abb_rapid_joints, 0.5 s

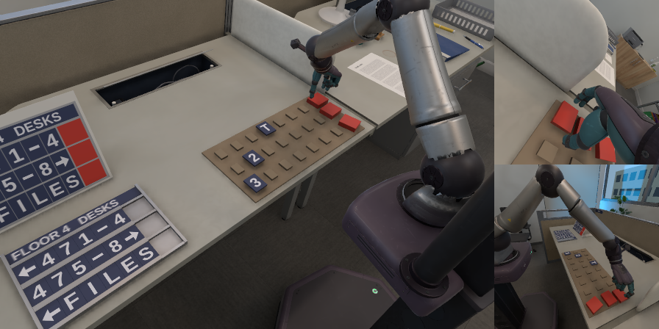R joints 5 52 -4 80 132 -43 -79, 637 -171 67, 0 0 -100, 28 -96 -1, 69, tips 15 5 124, 24 88 125, 6 88 125, -10 41 66, -21 39 60. Torso joints 629. Base. Camera -141 657 794, 56 -41 -72, -49 -86 10
MoveAbsJ [4.6,51.8,-4.2,80.5,132.3,-42.6,-78.6], vmax, fine, tool0;
g_MoveTo 68.5;
Set_thumb [15.0,4.8,124.4];
Set_index [23.6,88.3,125.4];
Set_middle [6.5,88.4,125.3];
Set_ring [-9.7,40.7,66.0];
Set_little [-21.5,38.9,59.8];
Set_torso [628.8];
Set_base [0.0,0.0,0.0];

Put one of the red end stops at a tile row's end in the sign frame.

MoveAbsJ [5.7,54.8,-4.2,76.9,133.2,-44.5,-77.5], vmax, fine, tool0;
g_MoveTo 69.0;
Set_thumb [15.0,5.1,124.4];
Set_index [23.6,88.4,125.4];
Set_middle [6.4,88.3,125.3];
Set_ring [-9.7,40.8,65.5];
Set_little [-20.6,39.1,59.9];
Set_base [-0.1,-0.1,0.0];
